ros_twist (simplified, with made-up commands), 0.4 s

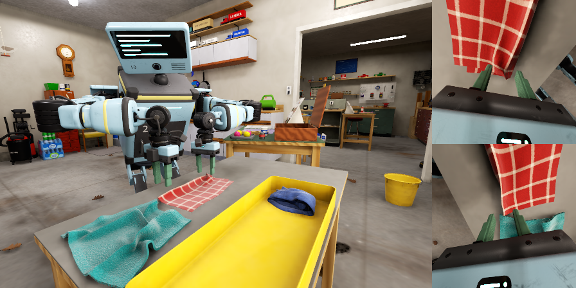R 533 -148 66, -1 -1 -100, 91 41 -1, 38. L 448 64 40, 0 0 -100, -87 -50 0, 50. Base. Camera 1165 -348 302, -83 54 -18, 55 84 -2

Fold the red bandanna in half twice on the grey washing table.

right_twist: {linear: {x: 0.000, y: 0.000, z: 0.000}, angular: {x: 0.00, y: 0.00, z: 0.00}}
right_gripper: {position: 0.038}
left_twist: {linear: {x: 0.000, y: -0.002, z: -0.059}, angular: {x: 0.02, y: -0.01, z: 0.03}}
left_gripper: {position: 0.050}
cmd_vel: {linear: {x: 0.000, y: 0.000}, angular: {z: 0.000}}
